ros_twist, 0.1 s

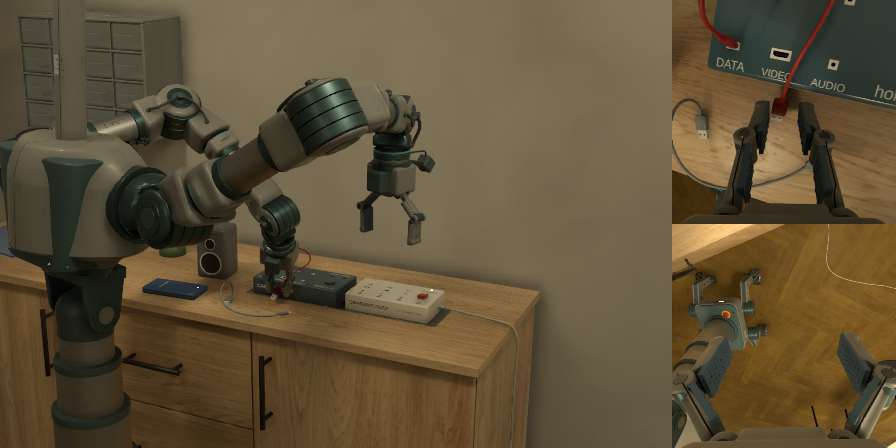R 379 -397 272, 0 0 -100, 0 -100 0, 96. L 499 14 43, 32 36 -88, 46 -87 -19, 28. Base. Camera -878 -1435 785, 70 65 -29, 68 -73 0

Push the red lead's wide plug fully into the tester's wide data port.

right_twist: {linear: {x: 0.000, y: 0.000, z: 0.000}, angular: {x: 0.00, y: 0.00, z: 0.00}}
right_gripper: {position: 0.096}
left_twist: {linear: {x: -0.009, y: -0.012, z: 0.023}, angular: {x: -0.11, y: 0.25, z: 0.09}}
left_gripper: {position: 0.028}
cmd_vel: {linear: {x: 0.000, y: 0.000}, angular: {z: 0.00}}
